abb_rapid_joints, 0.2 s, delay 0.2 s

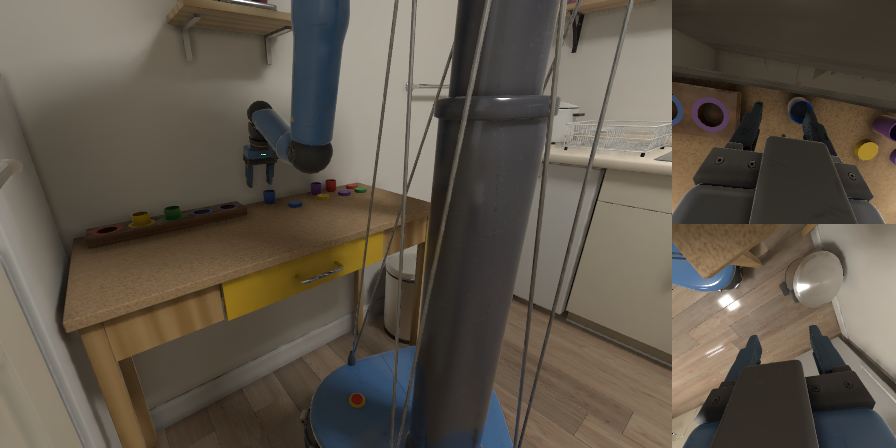R joints 22 -7 117 2 -104 -111, 382 -330 820, 10 0 -99, 99 -1 10, 70. L joints 13 7 104 -1 -93 4, 521 324 842, 28 9 -96, 29 -96 -1, 59. Torso joints 672. Base. Camera -542 400 1078, 89 -29 -36, -31 -95 -2
T_ROB_R: MoveAbsJ [22.3,-7.4,116.8,2.3,-104.1,-111.2], vmax, fine, tool0;
T_ROB_R: g_MoveTo 69.9;
T_ROB_L: MoveAbsJ [13.2,6.6,103.7,-1.4,-93.4,3.6], vmax, fine, tool0;
T_ROB_L: g_MoveTo 58.8;
Set_torso [672.1];
Set_base [0.0,0.0,0.0];

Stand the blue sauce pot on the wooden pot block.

T_ROB_L: MoveAbsJ [9.2,6.6,96.7,-2.3,-86.4,7.7], vmax, fine, tool0;
